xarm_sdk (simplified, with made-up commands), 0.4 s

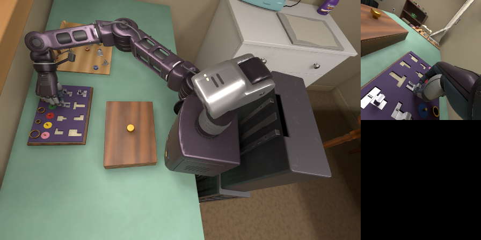R 521 -129 839, -12 10 -99, -17 98 12, 1, tips 13 29 104, 13 49 105, 6 37 59, -8 35 52, -18 34 47. Base. Camera 195 201 1490, -16 -47 -87, -97 -9 23
arm.set_servo_cartesian([521.2, -129.1, 839.2, 173.3, -5.9, -169.3])
arm.set_gripper_position(13)
arm.move_thumb(13.2, 29.3, 104.1)
arm.move_index(13.2, 49.5, 105.3)
arm.move_middle(5.5, 36.8, 59.3)
arm.move_ring(-8.2, 34.5, 52.3)
arm.move_little(-18.0, 33.7, 47.3)
base.move(0.0, 0.0, 0.0)

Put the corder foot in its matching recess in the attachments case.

arm.set_servo_cartesian([521.6, -129.2, 834.9, 173.3, -5.8, -169.3])
arm.set_gripper_position(0)
arm.move_thumb(12.8, 31.5, 103.5)
arm.move_index(13.1, 47.2, 104.6)
arm.move_middle(5.5, 36.7, 59.1)
arm.move_ring(-8.2, 34.7, 52.2)
arm.move_little(-17.8, 33.1, 47.7)
base.move(-0.1, -0.1, 0.0)
